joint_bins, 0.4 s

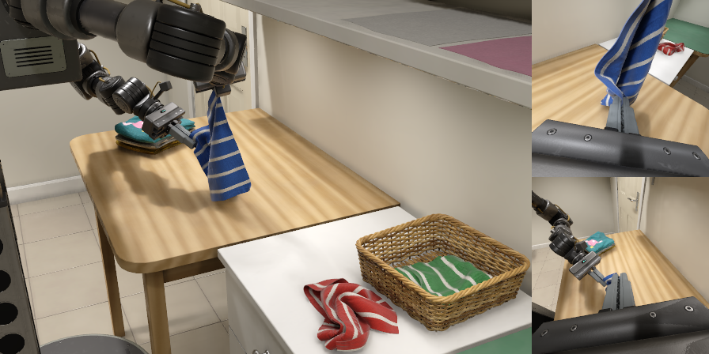R joints 78 69 -99 132 -18 3 -122, 426 -171 319, 25 85 -46, 97 -18 18, 2. L joints 25 25 -80 119 10 -47 25, 393 -52 143, 53 -69 -49, -82 -56 -10, 2. Torso joints 864. Camera -36 -1467 691, 37 83 -40, 91 -42 -2

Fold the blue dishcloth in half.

126 136 126 125 126 146 120 1 184 154 121 154 43 141 212 0 128
